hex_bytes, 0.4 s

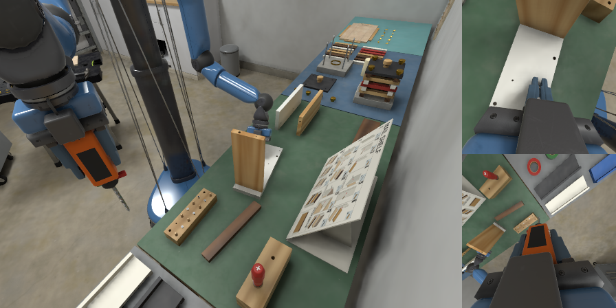R -241 272 275, 0 100 -1, -88 0 -48, 46. L 55 718 708, -18 81 -55, -95 1 32, 6. Base. Camera 1557, -5 70 71, 100 7 0

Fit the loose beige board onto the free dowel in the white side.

8008008008008008009BE8077FE7F8800800800C90800800800
